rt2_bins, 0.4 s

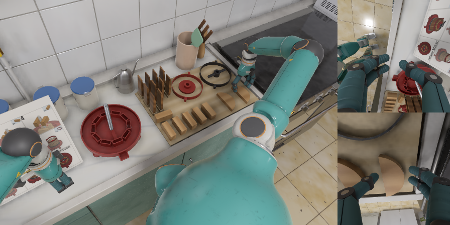R 221 -688 44, -13 3 -99, -34 -94 2, 59, tips 0 -39 145, 12 37 147, -12 37 147. L 399 166 222, 2 -9 -100, 98 -19 4, 18, tips 0 19 144, 12 -16 146, -12 -16 145. Base. Camera 26 197 924, 33 -48 -81, -77 -64 6

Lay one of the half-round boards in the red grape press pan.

0 128 128 117 128 128 128 135 128 128 128 128 128 128 128 128 128 128 128 128 128 128 128 210 128 128 128 128 128 128 128 128 128 128 128 128
